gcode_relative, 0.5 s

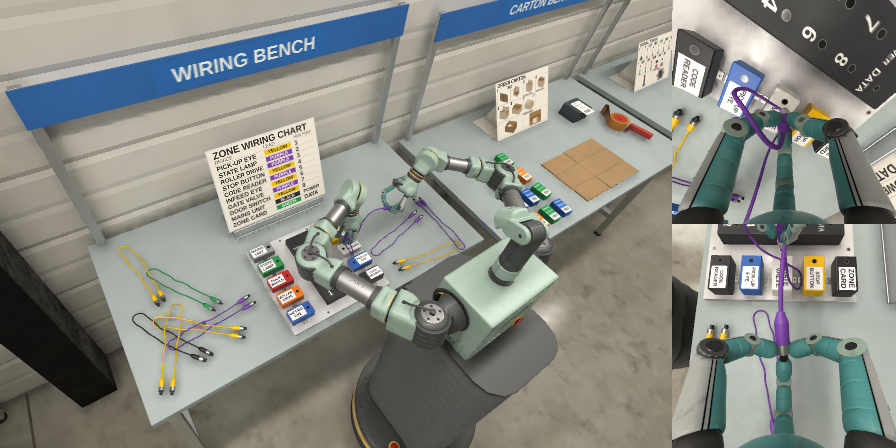R 522 -94 145, -1 60 -80, 86 -41 -31, 12, tips 0 -16 131, 13 7 131, -10 6 130. L 519 107 112, -1 0 -100, 51 86 0, 9, tips 0 12 146, 11 -6 147, -12 -5 146. Base. Camera -163 764 1332, 48 -42 -77, -58 -81 9

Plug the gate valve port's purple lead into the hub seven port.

T1 G91 G1 X1.3 Y3.0 Z1.2 A0.9 B-0.2 C0.3 S0.0
T2 G91 G1 X-0.4 Y-0.1 Z-0.6 A0.0 B0.0 C0.0 S0.0
